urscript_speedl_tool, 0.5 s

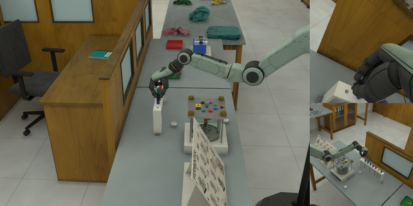R -7 921 1739, -8 100 2, -96 -8 26, 9, tips 20 41 149, 30 69 150, 8 69 150, -13 50 69. Base. Camera 1151, -1 49 87, 100 3 0

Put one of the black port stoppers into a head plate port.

speedl(in_tool([0.018, -0.165, -0.100, 0.01, -0.01, 0.00]), a=5)
rq_move(255)
set_thumb([-0.001, 0.010, -0.004])
set_index([0.000, -0.004, -0.003])
set_middle([0.001, -0.005, -0.002])
set_ring([0.000, 0.004, -0.002])
set_base([0.000, 0.000, 0.000])
